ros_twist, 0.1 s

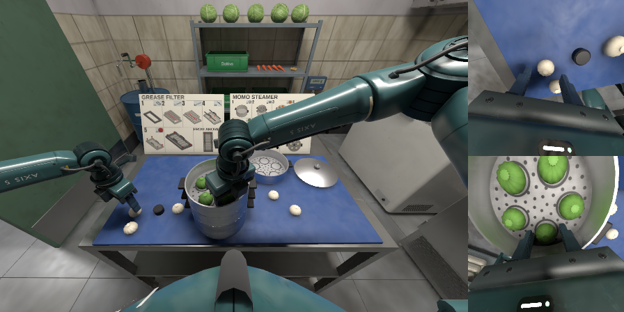R 369 16 160, 11 9 -99, 60 -80 0, 52. L 410 347 70, 1 0 -100, -46 -89 0, 56. Base. Head 0 40. Camera 114 0 525, 77 0 -64, 0 -100 0

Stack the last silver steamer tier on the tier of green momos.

right_twist: {linear: {x: 0.000, y: 0.000, z: 0.064}, angular: {x: 0.00, y: 0.00, z: 0.00}}
right_gripper: {position: 0.052}
left_twist: {linear: {x: 0.000, y: 0.000, z: 0.000}, angular: {x: 0.00, y: 0.00, z: 0.00}}
left_gripper: {position: 0.056}
cmd_vel: {linear: {x: 0.000, y: 0.000}, angular: {z: 0.00}}
head: {pan: 0.00, tilt: 0.00}
